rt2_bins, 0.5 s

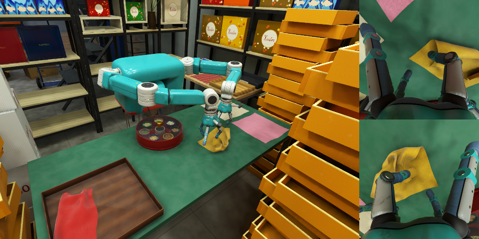R 551 59 65, 11 6 -99, -87 -47 -12, 51, tips 0 -32 123, 95 0 109, 0 32 123, -94 0 111. L 466 244 47, 0 1 -100, 99 17 0, 50, tips 0 32 123, 93 0 111, 0 -32 123, -95 0 110. Base. Camera 1097 -560 648, -68 52 -52, 59 81 4

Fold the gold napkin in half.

0 117 118 122 119 145 76 153 128 128 128 128 128 128 128 128 128 128 128 128 130 124 126 128 129 133 153 128 128 128 128 128 128 128 128 128 128 128 128 128 128 128
